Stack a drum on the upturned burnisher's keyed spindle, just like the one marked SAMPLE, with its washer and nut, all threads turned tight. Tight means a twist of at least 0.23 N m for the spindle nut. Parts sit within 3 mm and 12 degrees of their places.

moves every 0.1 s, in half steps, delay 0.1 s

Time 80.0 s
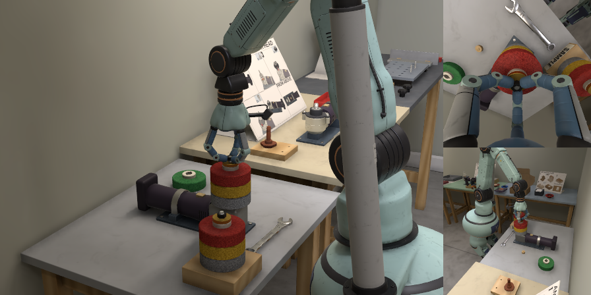C521 R504638587500600500453500412013t500485632i512507632m488508632e549518538

R500500500500608500500m507495495
R500498500500610500500
R500498500500610500500
R500500500498610499500i493496495
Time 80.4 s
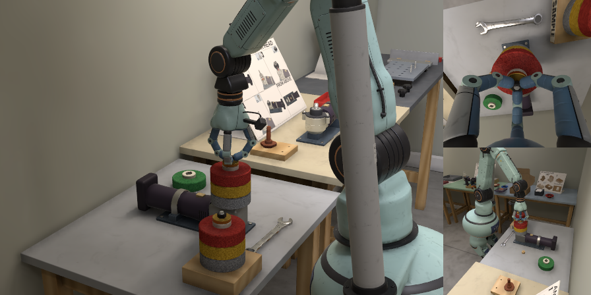C521 R504638587500600500403500475013t500486632i512507631m488508631e549518538

R500500500498610501500
R502498501499610502500
R502498501500610500500
R500500500498610499500i494497496m506496496
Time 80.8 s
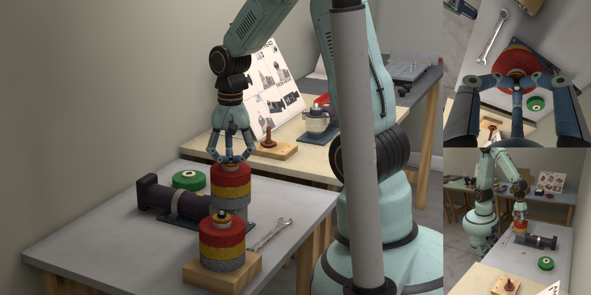C521 R504638587500600500416500554013t500486632i512507631m488508631e549518538

R500500500498610499500
R502498501500610500500
R502498501500612500500
R500500500500610500500
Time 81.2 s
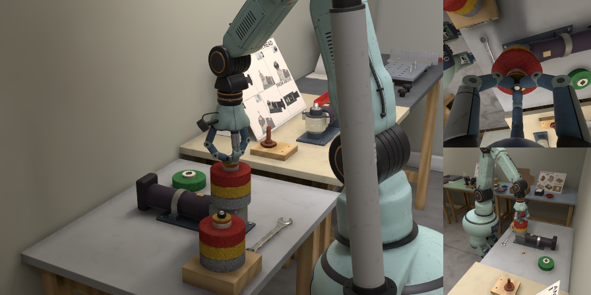C521 R504638587500600500483500599013t500486632i512506631m488508631e549518538

R500500500500610500500
R500498500499610502500
R500498500499610502500
R500500500498610499500m505495496
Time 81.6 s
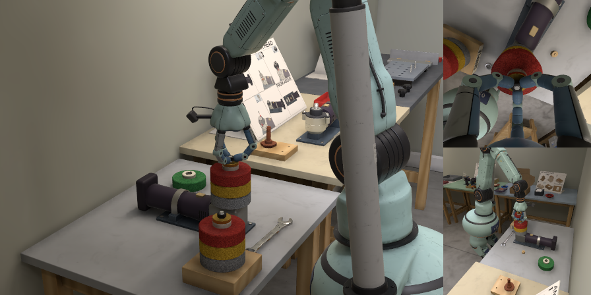C521 R504638587500600500561500579013t500486632i512506631m488508632e549518538

R500500500498610499500
R500498500500610500500
R501498498500612500500
R500500500500612500500
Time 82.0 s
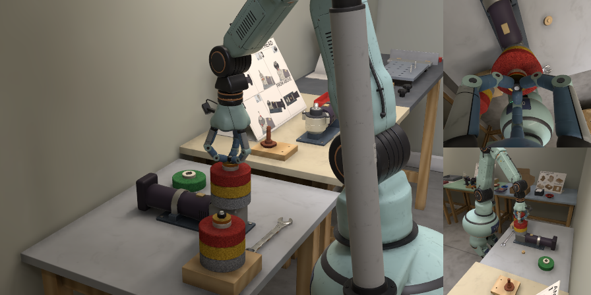C521 R504638587500600500600500509013t500486632i512507631m488507632e549518538

R500500500498602499500
R500498500500564500500
hold
hold
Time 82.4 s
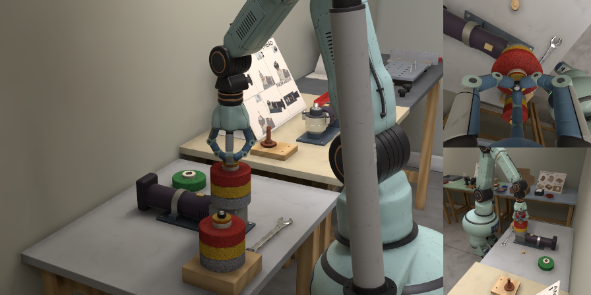C521 R505639587500600500582500443013t500486632i512507631m488507632e549518538

hold
R500498500500496500500t500502498i497498498m503498498
R500498500500486500500t500499500i499500500m501500500
R500498500500450500500t500498500i502501500m498501500
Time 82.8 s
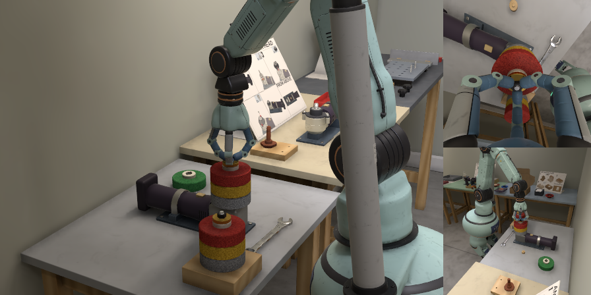C521 R504638587500600500582500443013t500485632i512507631m488508632e549518538

R500498500500412500500t500496500i504502500m497502500
R500498500500394500500m497502500
R500500500500390500500
R500500500502388501500t500499500
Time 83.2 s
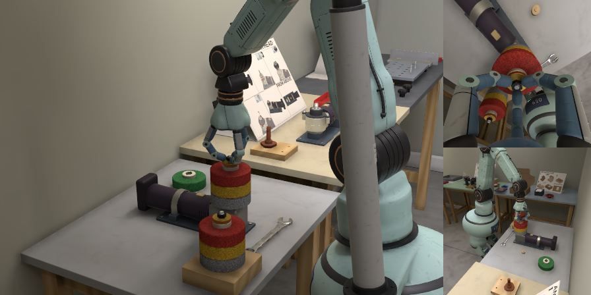C521 R504638587500600500600500495020t500481632i515509632m485509632e549518538

R500500500502390501500t500499500i501501500m499501500
R500500500500390500500i501501501
R500500500500388500500t500499501m499500500
R500500500502390501500m499500500
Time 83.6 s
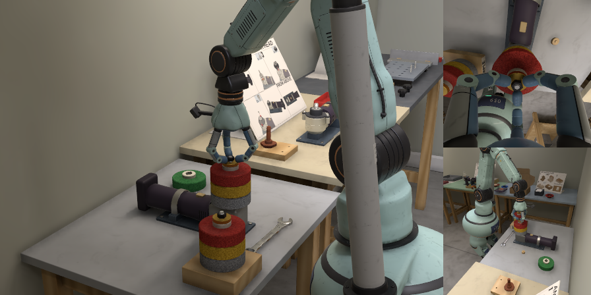C521 R504638587500600500570500571023t500480632i517509632m483510632e549518538

R500500500502388501500
R500500500501388498500
R500500500501388498500
R500500500500390500500
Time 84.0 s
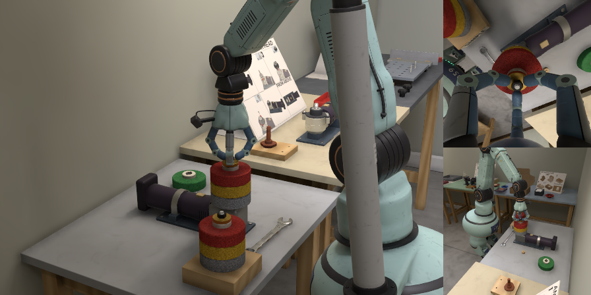C521 R505638587500600500494500600025t500479633i517510633m482510632e549518538

R500500500500390500500
R500500500500390500500
R500500500500388500500
R500500500502388501500
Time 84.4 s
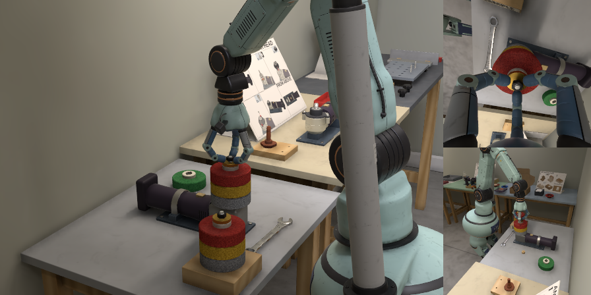C521 R505638587500600500429500571025t500479633i517510633m482510632e549518538

R500500500502390501500
R500500500500388500500
R500500500500390500500
R500500500502390501500
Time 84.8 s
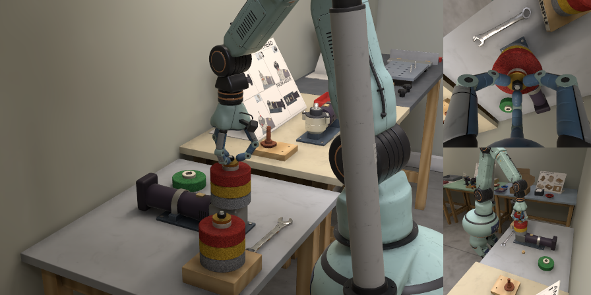C521 R505638587500600500401500484025t500479633i517510633m482510632e549518538

R500500500502390501500
R500500500502390499500
R500500500501390498500
R500500500500390500500
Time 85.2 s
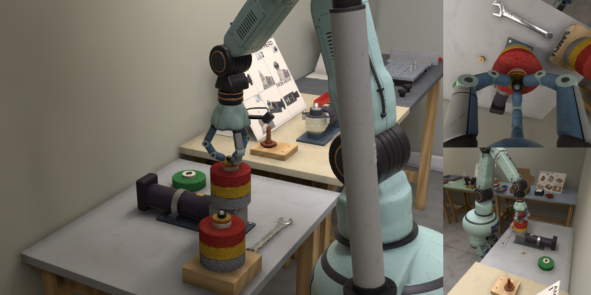C521 R505638587500600500446500416025t500479633i517510633m482510632e549518538

R500500500500398500500
R500500500502436501500
R500500500500478500500
hold
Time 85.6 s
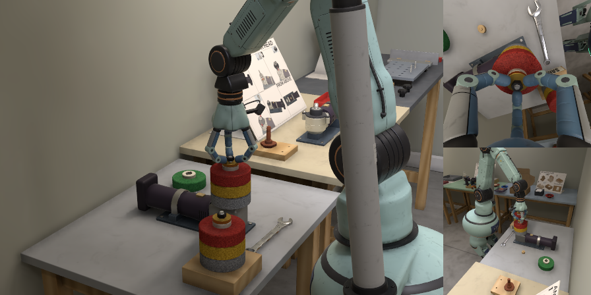C521 R504638587500600500512500401025t500479633i517510633m482510632e549518538

R500500500
Rt500505500i496498500m504498500
R500500500500504500500
R500500500500508500500t500505500i496498500m504498500
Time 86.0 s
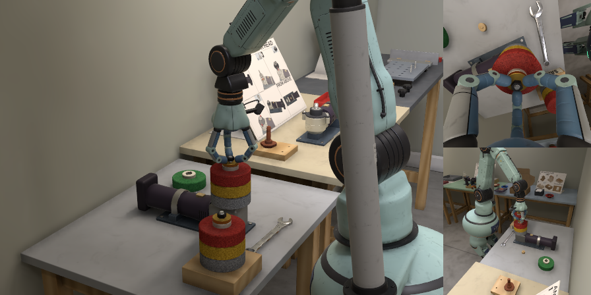C521 R505638587500600500513500401020t500482633i515509633m484509633e549518538

R500500500500510500500t500501499i498499499m502499499
R500500500500516500500t500503498i495497497m504497497
R500500500500552500500t500505496i492495494m507495495
R500500500500590500500t500506496i492495494m508495494
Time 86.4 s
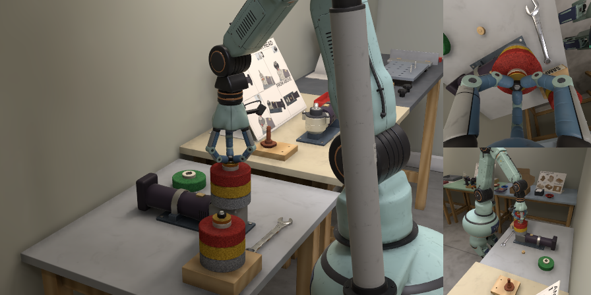C521 R505638587500600500500500400014t500485632i513507632m487508632e549518538

R500500500500606500500t500505497m507496495
R500498500500610500500i493497495
R500498500500610500500
R500500500500610500500m506495496
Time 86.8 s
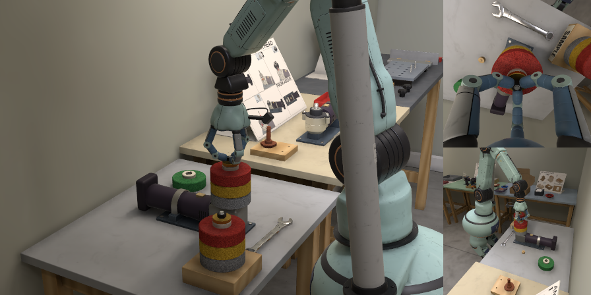C521 R504638587500600500436500423013t500486632i512506631m488508631e549518538

R500500500498610501500
R500498500498610501500
R500498500500612500500
R500500500500608500500
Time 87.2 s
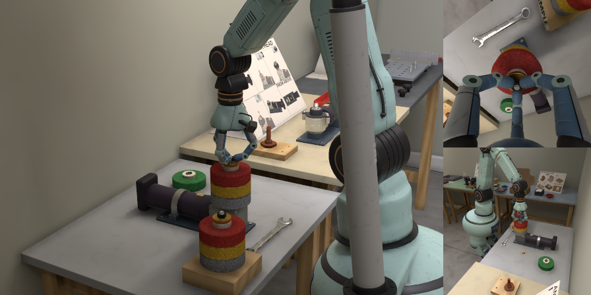C521 R504638587500600500400500495013t500486632i512506631m488508631e549518538

R502500501498610499500
R502498501498610499500
R500498500500610500500
R500500500499608502500
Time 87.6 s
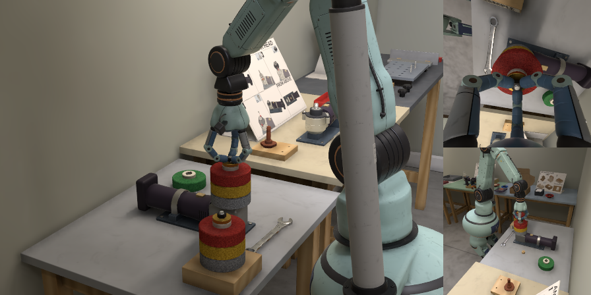C521 R504638587501600500436500577013t500486632i512506631m488508631e549518539

R500500500499610502500
R502498501500612500500
R500498500500610500500
R500500500498610499500
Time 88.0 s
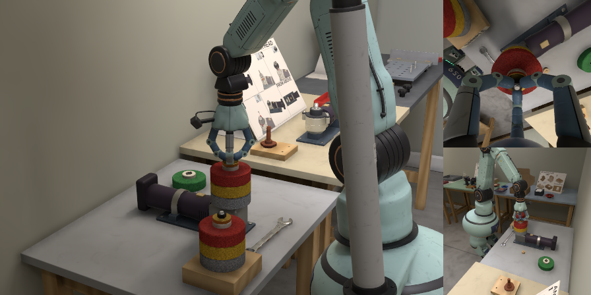C521 R504638587500600500514500599012t500486632i513506631m488507631e549518538

R500500500498610501500
R500498500500608500500
R500498500500610500500
R500500500500610500500
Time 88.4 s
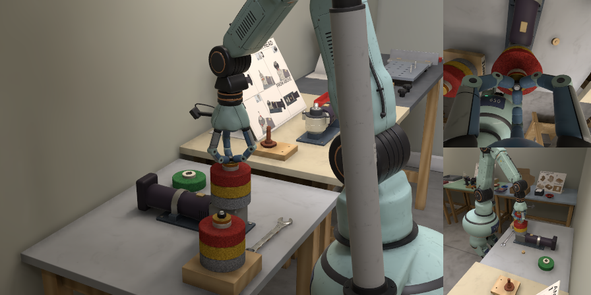C521 R504639587500600500583500556012t500486632i512506631m488507631e549518539

R500500500500608500500
R500498500500610500500
R500498500500610500500
R500500500500604500500i493498496m505495496
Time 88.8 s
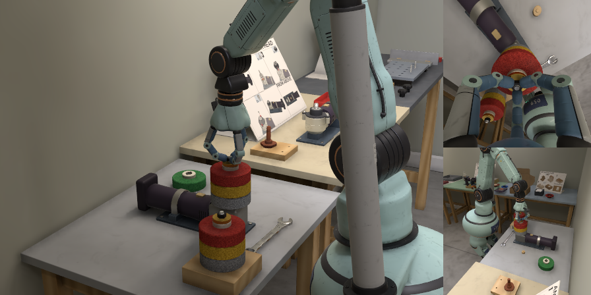C521 R504639587500600500597500477012t500486632i512506631m488507631e549518538

R500500500500564500500
hold
R500498500500504500500
hold
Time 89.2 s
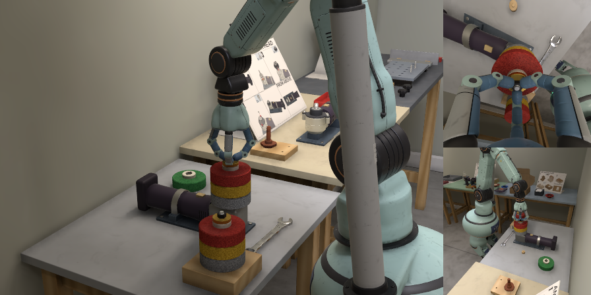C521 R504639587500600500581500442013t500486632i512507631m487507631e549518538

hold
R500498500500496500500t500503498i495498497m504496497
R500498500500486500500t500501499i498499499m502499499
R500498500500448500500t500499500i501501500m499501500
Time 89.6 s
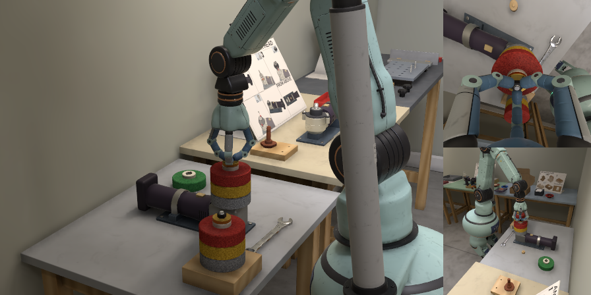C521 R504639587500600500583500444013t500486632i512507632m487507632e549518538

R500498500500410500500t500497500i503502500m498502500
R500498500500394500500t500496500i504502500m497502500
R500498500500388500500
R500500500500388500500
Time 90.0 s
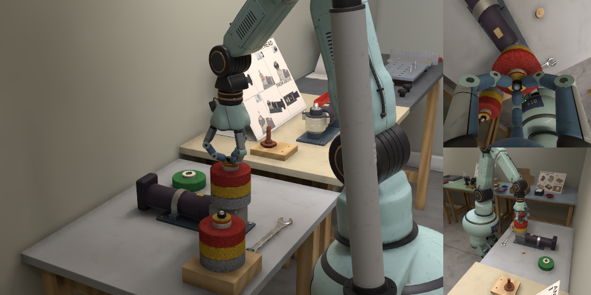C521 R504638587500600500600500506020t500482632i515509632m484509632e549518538

R500500500502388501500t500499500
R500500500502390501500i501500500m499501500
R501500498500388500500
R500500500500390500500t500499501
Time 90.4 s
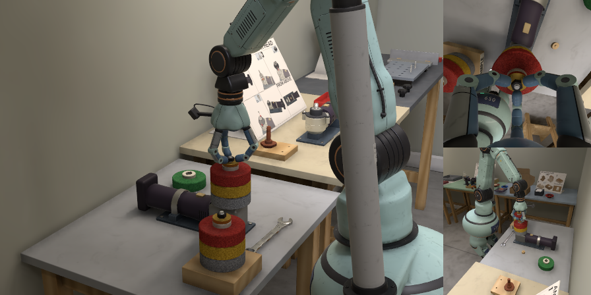C521 R504638587500600500562500578023t500481632i517510632m483510632e549518538

R500500500500388500500i501501501
R500500500502390501500
R500500500502390501500
R500500500500388500500
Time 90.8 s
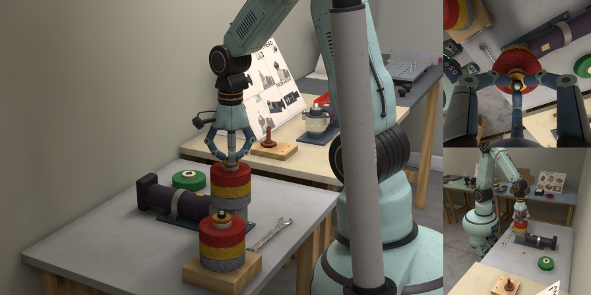C521 R504638587500600500484500599025t500480633i518510633m483510632e549518538

R500500500500388500500
R500500500502388501500
R500500500502390499500
R500500500501390498500
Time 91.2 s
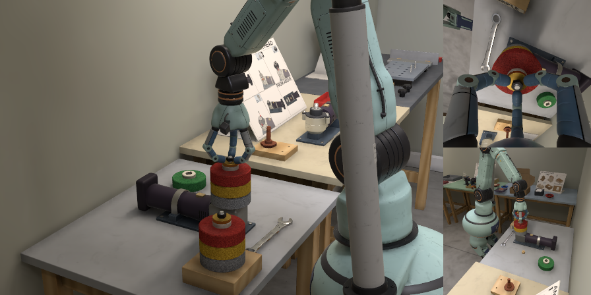C521 R504638587500600500416499554025t500480633i518510633m483510632e549518538

R500500500500390500500
R500500500500388500500
R500500500502390501500
R500500500502390501500
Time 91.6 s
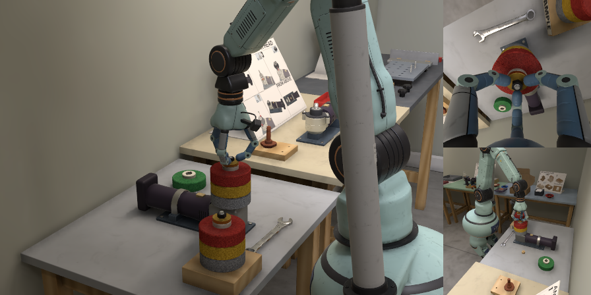C521 R504638587500600500404500473025t500480633i518510633m483510632e549518538

R500500500500390500500
R500500500501390498500
R500500500502390501500
R500500500502388501500
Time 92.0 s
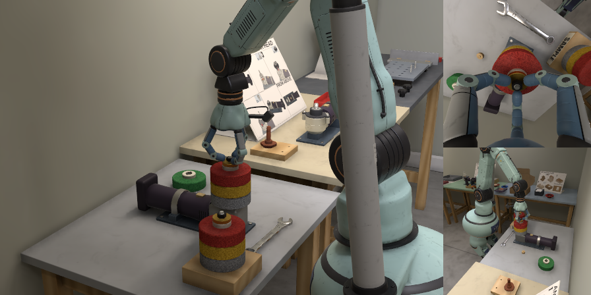C521 R504638587500600500446500416025t500480633i518510633m483510632e549518538

R500500500502398501500
R500500500500434500500
hold
hold
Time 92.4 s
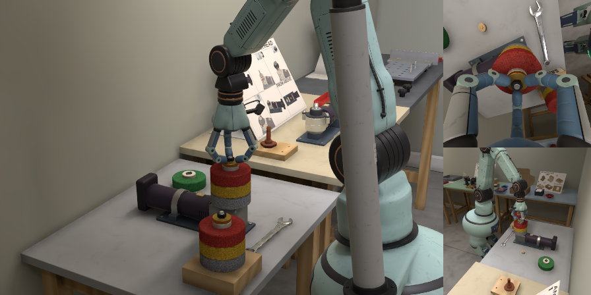C521 R504638587500600500513500401025t500480633i518510633m483510632e549518538

hold
R500500500500504500500t500505500i495497500m504498501
R500500500500506500500
R500500500500508500500t500505500m504498501
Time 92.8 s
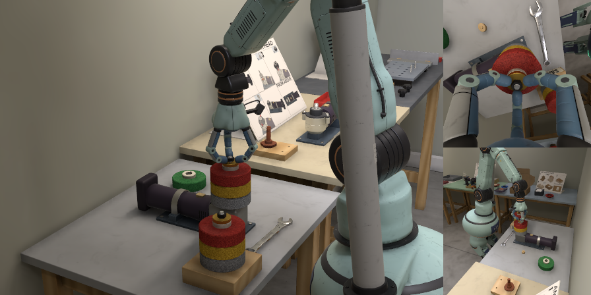C521 R504638587500600500512500401020t500482633i516509633m484509633e549518538

R500500500500518500500t500501499i497498498m502498498
R500500500500552500500t500503497i495497496m505497496
R500500500500590500500t500505496i492496494m508495494
R500500500500606500500t500506497
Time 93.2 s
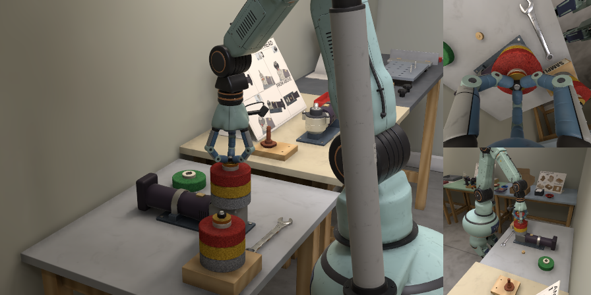C521 R505638587500600500482500402014t500485632i513507632m487508632e549518538

R500500500498608499500
R500500500498610499500
R500500500500612500500
R500500500500608500500t500504497
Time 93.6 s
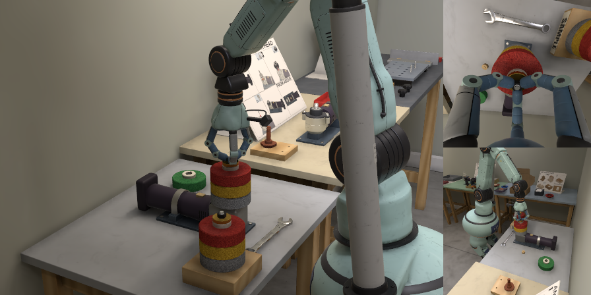C521 R504638587500600500415500447013t500486632i512507632m488508632e549518538

R500500500498608501500m506496496
R500500500498610501500
R500500500500610500500
R500498500500610500500
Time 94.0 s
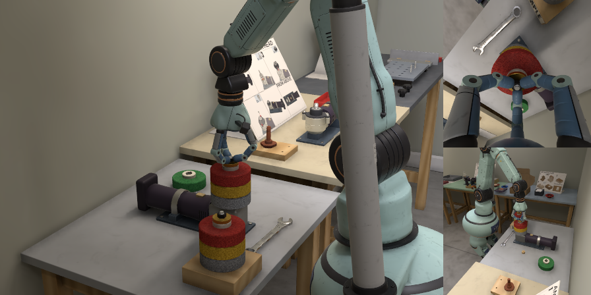C521 R504639587500600500401500516013t500486631i512507632m488508632e549518538

R500498500498610499500
R500500500498608499500
R500500500500610500500
R502500501500610500500
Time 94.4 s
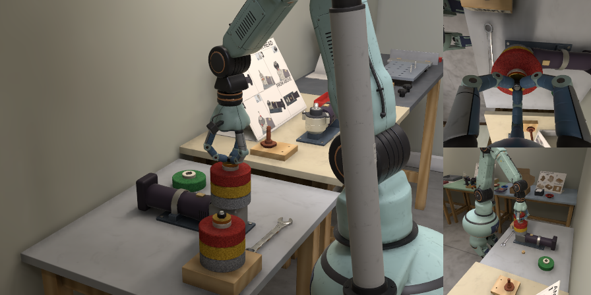C521 R504639587500600500453500589013t500486631i512507631m488508632e549518539

R502500501499610502500
R500498500499610502500
R500498500498610499500
R500500500498608499500m506495495
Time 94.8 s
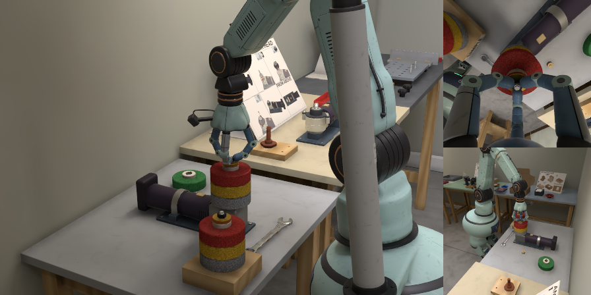C521 R504639587500600500534500594013t500486631i512507632m488508632e549518538

R502500501500610500500
R502498501500610500500
R500498500500612500500
R500498500500610500500
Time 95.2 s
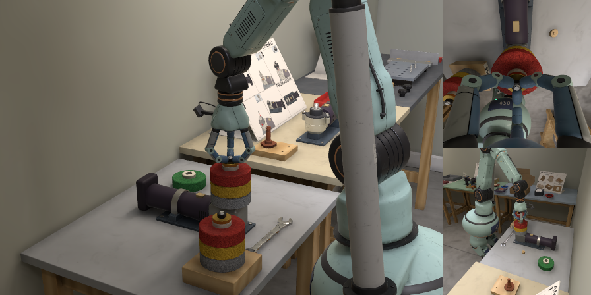C521 R504639587500600500593500538013t500486631i512507631m488507632e549518539

R501498498500608500500
R500498500500610500500
R500498500498602501500
R500498500499564502500
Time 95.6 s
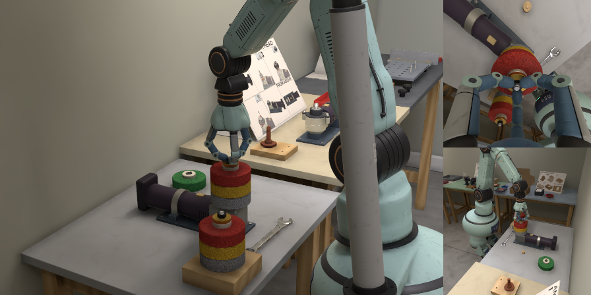C521 R504639587500600500591500459013t500486631i512507631m488507632e549518539

R500498500500524500500
hold
hold
hold
hold
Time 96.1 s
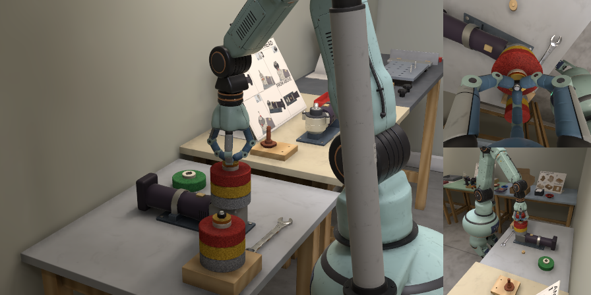C521 R504639587500600500581500442013t500486631i512507631m488507632e549518539

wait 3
R500496500500498500500t500502499i496498498m503498498
R500494500500486500500t500499500i499500500m501500500
R500494500500450500500t500498500i502501500m498501500
R500494500500412500500t500496499i504502499m497502499
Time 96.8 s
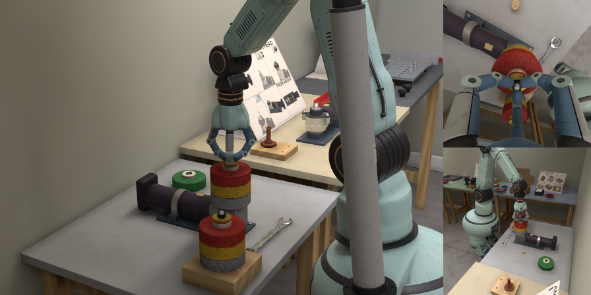C521 R504638587500600500586500450015t500484632i513507632m487508632e549518538

R500498500502392501500m497502499
R500500500502390501500t500498500
R501500498500390500500t500499501i502501501m498501501
R500500500500390500500t500499501
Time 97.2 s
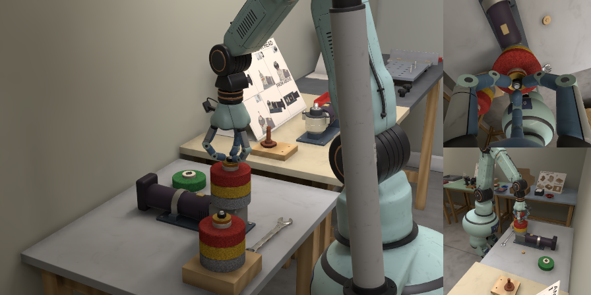C521 R504638587500600500597500526022t500481631i516509631m484510631e549518538

R500500500502388501500t500499501i501501501
R500500500502390501500
R500500500500392500500
R500500500501390498500
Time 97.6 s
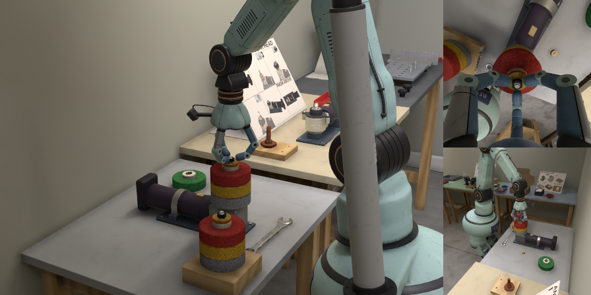C521 R504638587500600500546500589024t500480633i517510632m483510632e549518538

R500500500502390501500
R500500500500390500500
R500500500500392500500
R500500500500392500500
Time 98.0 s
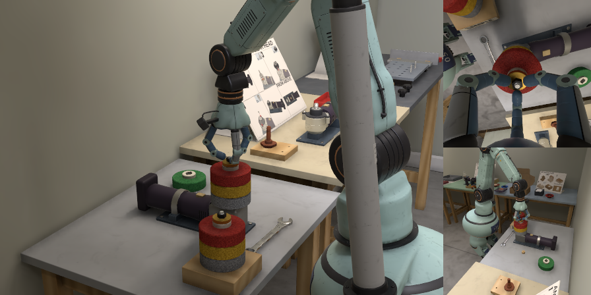C521 R505638587500600500465500594024t500480633i517510632m483510632e549518538

R500500500502390501500
R500500500502388501500
R500500500501390498500
R500500500501388498500
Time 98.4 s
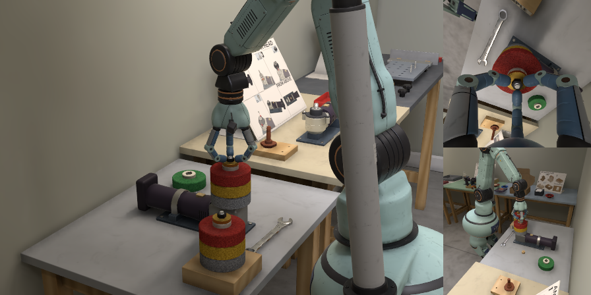C521 R505638587500600500408500538024t500480633i517510632m483510632e549518538

R500500500500390500500
R500500500502390501500
R500500500502390501500
R500500500500390500500
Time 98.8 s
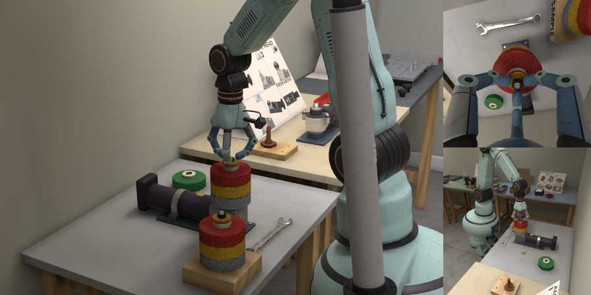C521 R505638587500600500410500457024t500480633i517510632m483510632e549518538

R500500500500390500500
R500500500502392501500
R500500500502388501500
R500500500500398500500
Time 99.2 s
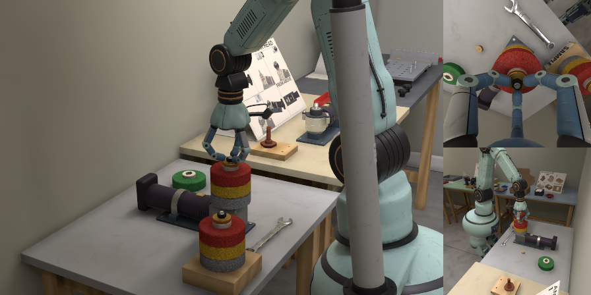C521 R504638587500600500471500404024t500480633i517510632m483510632e549518538

R500500500500436500500
hold
hold
hold
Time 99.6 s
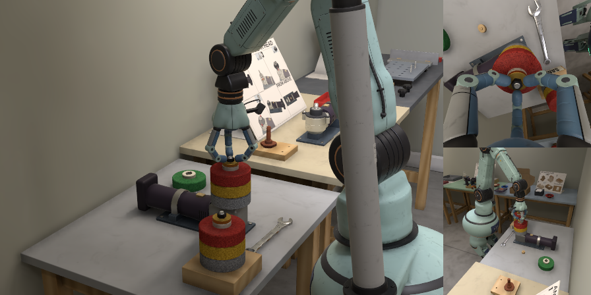C521 R504638587500600500509500400024t500480633i517510632m483510632e549518538

hold
hold
R500502500
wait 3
Rt500505500i496498500m504498500
hold
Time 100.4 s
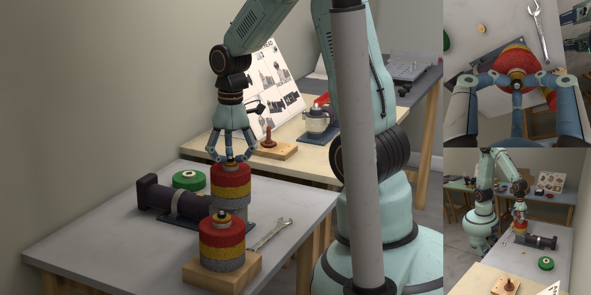C521 R504638587500600500509500400024t500480633i517510632m483510632e549518538

Rt500505500i496498500m504498500
Rt500504500i496497500m504498500
Rt500499500i496497500m504497500
Rt500502498i497498498m503498498
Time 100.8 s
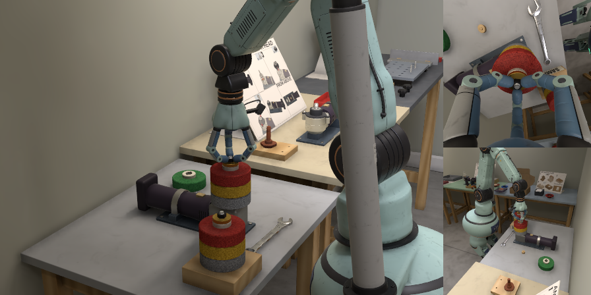C521 R504638587500600500509500400014t500485633i513508633m487508633e549518538

Rt500508494i489494491m511494491
Rt500514490i483490484m517490484
R500500500500524500500t500515489i481489483m519489483
R500500500500570500500t500514490
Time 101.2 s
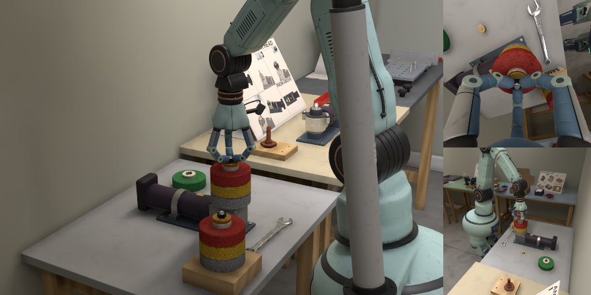C521 R504638587500600500507500400012t500486632i512506632m489508632e549518538

R500500500500604500500m517488484
R500500500498616499500i481490483
R500500500498614499500
R500500500498614499500
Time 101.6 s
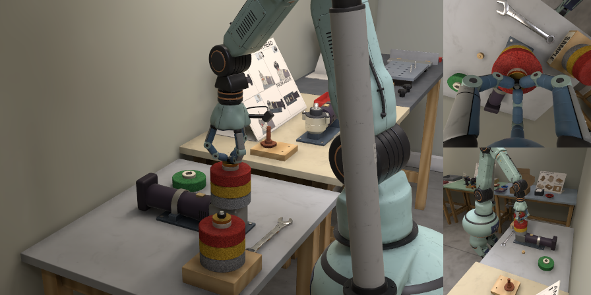C521 R504638587500600500436500423012t500486632i512506632m489508632e549518538

R500500500500614500500
R500500500500616500500
R500500500498614499500
R500500500498614501500
